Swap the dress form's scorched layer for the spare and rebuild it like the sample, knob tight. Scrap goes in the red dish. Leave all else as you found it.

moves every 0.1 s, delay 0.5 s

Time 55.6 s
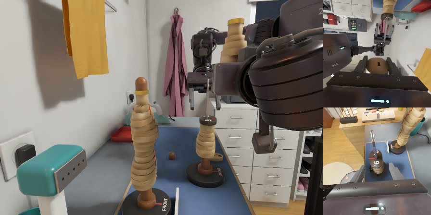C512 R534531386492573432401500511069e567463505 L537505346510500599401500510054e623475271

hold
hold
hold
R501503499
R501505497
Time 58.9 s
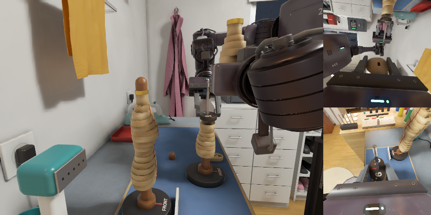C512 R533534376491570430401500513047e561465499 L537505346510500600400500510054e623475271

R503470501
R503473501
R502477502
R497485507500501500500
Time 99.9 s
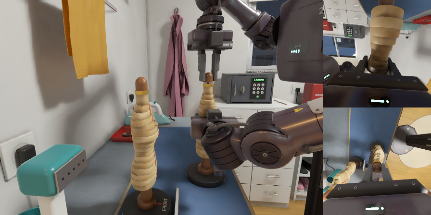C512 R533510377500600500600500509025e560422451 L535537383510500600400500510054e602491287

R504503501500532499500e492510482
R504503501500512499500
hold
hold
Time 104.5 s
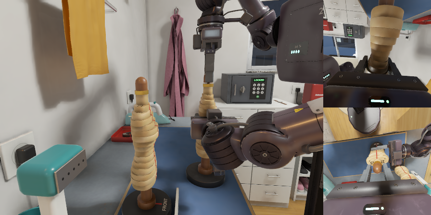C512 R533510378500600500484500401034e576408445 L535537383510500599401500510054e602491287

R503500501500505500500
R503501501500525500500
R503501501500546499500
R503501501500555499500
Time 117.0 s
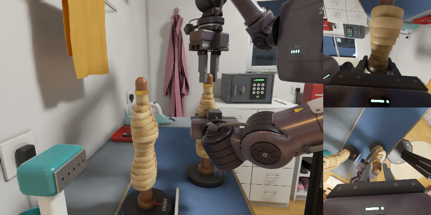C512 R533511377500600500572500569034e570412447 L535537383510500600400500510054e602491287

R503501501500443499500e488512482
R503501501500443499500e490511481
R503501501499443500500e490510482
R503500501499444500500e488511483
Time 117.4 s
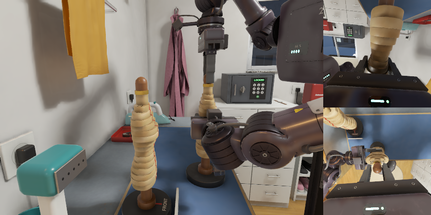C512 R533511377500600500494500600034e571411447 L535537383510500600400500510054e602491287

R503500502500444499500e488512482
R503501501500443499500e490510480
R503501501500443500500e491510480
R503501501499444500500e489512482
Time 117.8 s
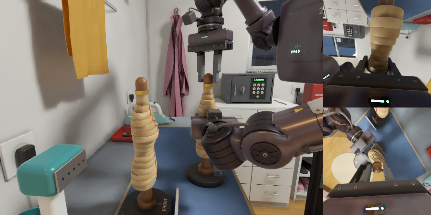C512 R533511377500600500419500559034e572411446 L535537383510500599401500510054e602491287

R503501501499444499500e488512482
R502501502500443500500e491509479
R503501501500447500500
R503501501500468500500
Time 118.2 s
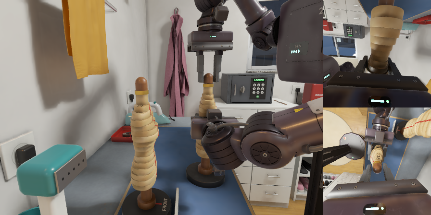C512 R533511377501600500403500476034e572411446 L535537383510500600400500510054e602491287

R503500501500489500500
hold
hold
R502501501500501499466
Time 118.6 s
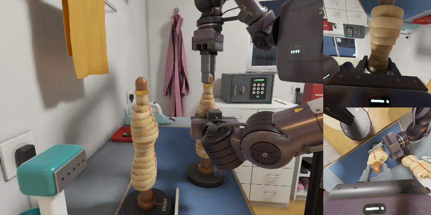C512 R533511377500600500456500410034e573410446 L534537383510500599401500510054e602491287

hold
hold
hold
hold
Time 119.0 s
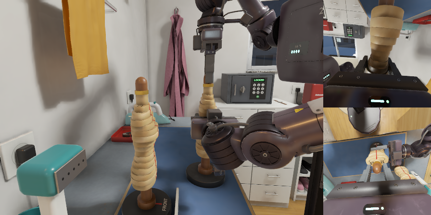C512 R533511377500600500484500401034e575409445 L535537383510500600400500510054e602491287

hold
R503500501500505500500
R503501501500525500500
R503501501500546499500
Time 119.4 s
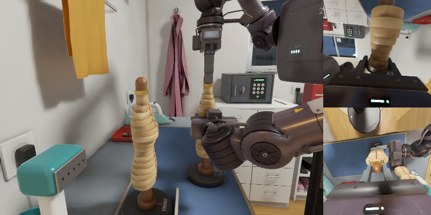C512 R533511377500600500484500401025e575409445 L535537383510500599401500510054e602491287

R503501501500555499500
R503501501500557500500
R503501501500558499500
R503501501500558499500
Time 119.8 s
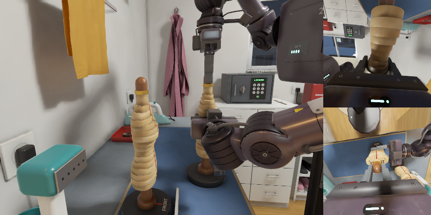C512 R533511377500600500481500402024e574409445 L535537383510500599401500510054e602491287

R504501501500557499500
R504501501500557499500
R504501501501557499500e484519484
R504501501500557499500e486518484
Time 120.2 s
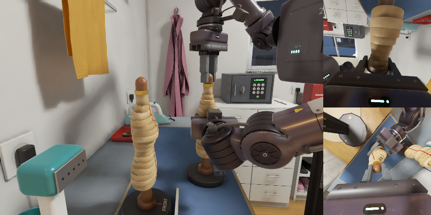C512 R533511377500600500418500443024e568414448 L535537383510500600400500510054e602491287

R504501501500557499500e490513483
R504501501500558499500e492511482
R504501501500558499500e494508482
R504501501500557499500e494508482
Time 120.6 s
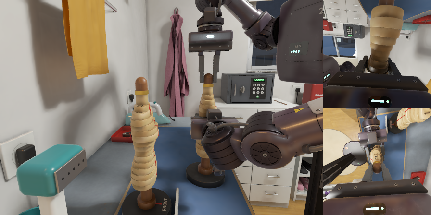C512 R533511377500600500404500527024e562420451 L535537383510500599401500510054e602491287

R504501501500557499500e493508482
R504501501500557499500e494508482
R504501501500557499500e493509482
R504501501500557499500e494508482
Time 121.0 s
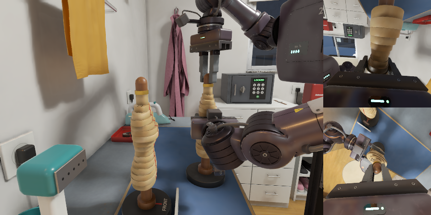C512 R532511377500600500459500591024e560423451 L535537383510500600400500510054e602491287

R504501501500557499500e494509483
R504501501500557499500e494508482
R504501501500558499500e494507482
R504501501500558499500e494508482
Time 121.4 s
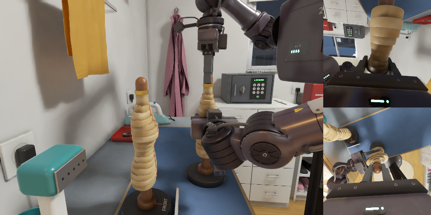C512 R532511377500600500543500590024e560423451 L535537383510500599401500510054e602491287

R504501501500557499500e494508482
R504501501500557499500e493510482
R504502501500557499500e492511483
R504502501500553499500e493510482
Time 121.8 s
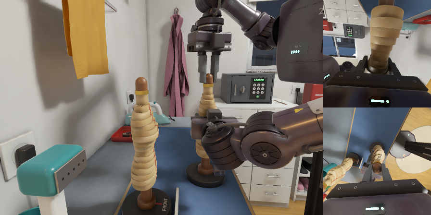C512 R533511377500600500597500525024e560423451 L535537383510500600400500510054e602491287

R504501501500533499500
R504501501500512499500
hold
hold
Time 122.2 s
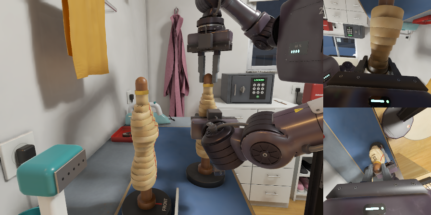C512 R533511377500600500581500442024e559423451 L535537383510500599401500510054e602491287

R504501501500500499510
hold
hold
hold
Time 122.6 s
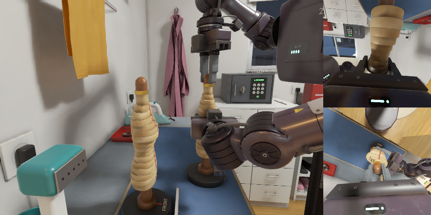C512 R533511377500600500542500409024e559424451 L535537383510500599401500510054e602491287

hold
hold
R503502501500496499500
R503502501500476500500
R503501501500454500500e502497479
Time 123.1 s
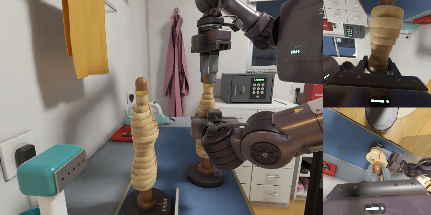C512 R533511377500600500542500409031e559424451 L535537383510500599401500510054e602491287

R504500501500445500500
R503500501499443500500e504495478
R503501501500443499500
R503501501500444500500
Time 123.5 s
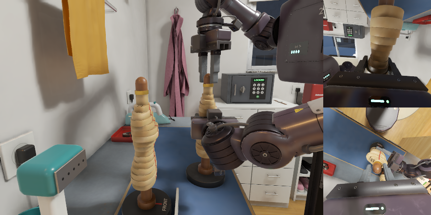C512 R533511377501600500549500413034e559424451 L535537383510500600400500510054e602491287

R503501501499444500500e505497477
R503501502500443499500
R503500501500443500500
R503501501499443500500e497504478
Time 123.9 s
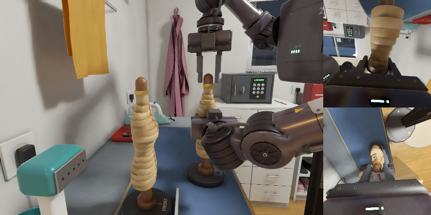C512 R533511377500600500598500478034e563419450 L535537383510500600400500510054e602491287

R503501501499443500500e491508481
R503501502499444500500e488511482
R503501501500444499500e489511481
R503501501500443500500e489511481
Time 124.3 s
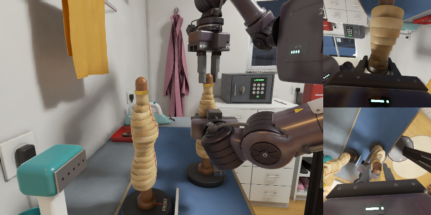C512 R533511377500600500580499560034e569413448 L535537383510500600400500510054e602491287

R503501501499443500500e488512482
R503501501500443500500e489512482
R503501502500443500500e491510480
R503500501500444499500e490510481
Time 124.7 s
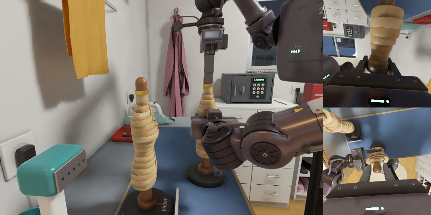C512 R533511377500600500505500600034e571411447 L535537383510500599401500510054e602491287

R503500501500444499500e488512482
R503501501499443499500e488512482
R502501501499443500500e489511482
R502501502499447500500e490510481
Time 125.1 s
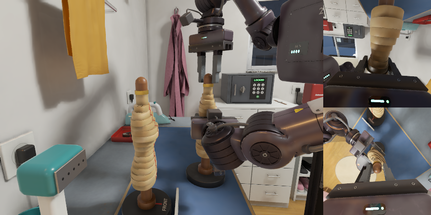C512 R533511377500600500426500567034e571411447 L535537383510500599401500510054e602491287

R503501502500468500500
R503501501500489500500
hold
hold
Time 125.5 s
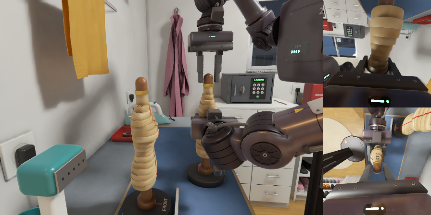C512 R533511377500600500401500487034e571411447 L535537383510500599401500510054e602491287

R503501502500501499465
hold
hold
hold
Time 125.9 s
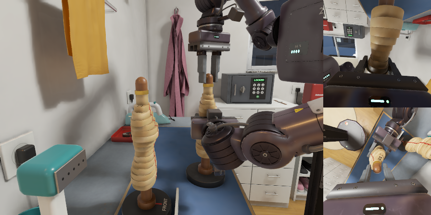C512 R533511377500600500414500448034e572410446 L535537383510500600400500510054e602491287

hold
R503501501
R503501501500504500500
R503501501500525500500
R503501501500547499500
R504501501500556499500
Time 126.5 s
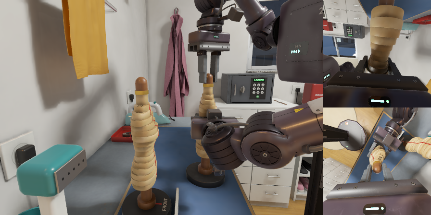C512 R533511377500600500414500449025e572410447 L535537383510500599401500510054e602491287

R504501501500557500500
R504501501500557499500
R504502501501557499500
R504502501501557499500
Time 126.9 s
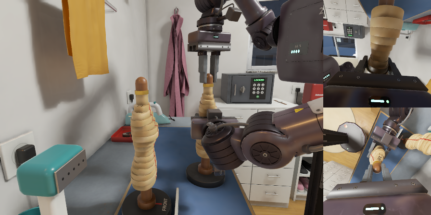C512 R533511377500600500407500463025e571411447 L535537383510500600400500510054e602491287

R504502501500557499500e484520485
R504502501500558499500e487517484
R504502501501558499500e491512482
R504502501501557499500e493509481
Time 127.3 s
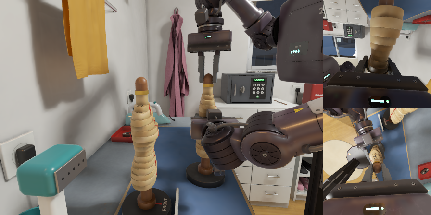C512 R533511377500600500411500547025e564418450 L535537383510500599401500510054e602491287

R504502501500557499500e493509482
R504502501500557499500e495507482
R504502501501557499500e494509481
R504502501500557499500e494508481
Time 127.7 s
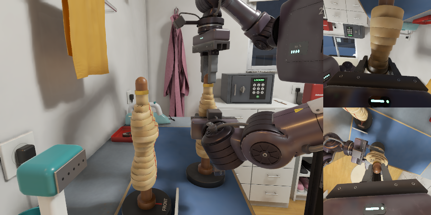C512 R533511377500600500479500598025e560423451 L535537383510500600400500510054e602491287

R504502501500557499500e494508482
R504502501500557499500e493509482
R504502501500558499500e494508482
R504502501500558498500e493509482
